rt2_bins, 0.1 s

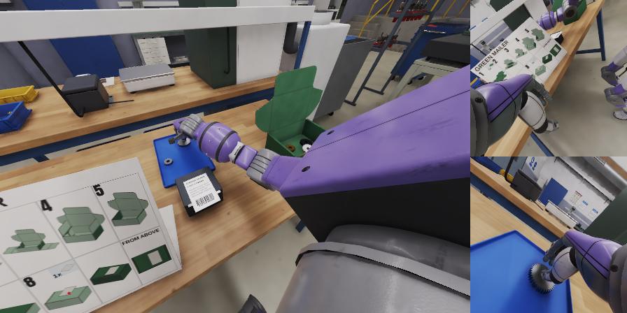R 710 -348 28, 33 -10 -94, 90 -26 35, 17, tips 15 32 125, 24 64 126, 6 64 125, -10 40 66. L 249 372 134, 0 0 -100, -57 82 0, 42, tips 15 -18 124, 21 -75 125, 4 -75 126, -13 -76 122. Base. Head -50 45. Camera 148 -62 484, 45 -54 -71, -77 -64 0

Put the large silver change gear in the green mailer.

0 127 129 131 128 128 128 193 128 128 128 128 128 128 128 128 128 128 128 128 128 128 128 128 128 128 144 128 128 128 128 128 128 128 128 128 128 128 128 128 128 128 128 128
